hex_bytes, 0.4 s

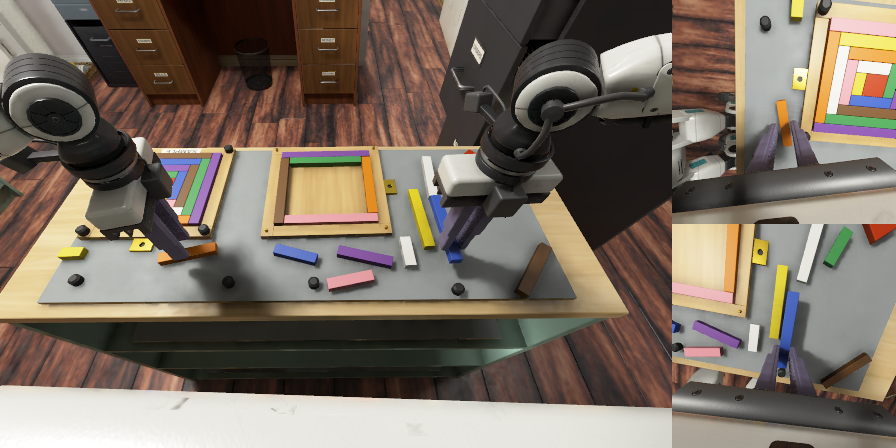R 192 399 248, -1 100 0, 100 1 7, 18. L -261 409 248, 0 100 0, -24 0 97, 26. Base. Head 2 55. Camera 461, 0 82 58, 100 0 0

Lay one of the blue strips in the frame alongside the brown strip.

9AF49072E8EE80681DFFF800800800800800800CC1800800800800800
